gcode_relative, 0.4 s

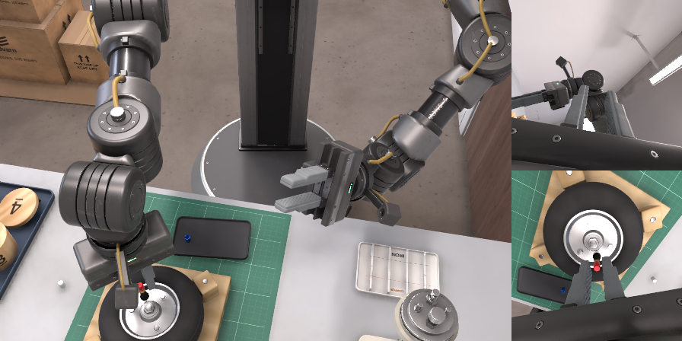R 751 -210 899, 1 0 -100, 48 -88 0, 16. L 682 -4 1020, 55 -68 49, -49 20 85, 24. Camera 1071 -41 1554, -62 -1 -78, -1 100 -1

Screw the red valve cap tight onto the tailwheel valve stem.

T1 G91 G1 X0.0 Y-0.5 Z0.4 A-0.1 B0.0 C45.7 S16.2
T2 G91 G1 X0.0 Y-0.1 Z0.0
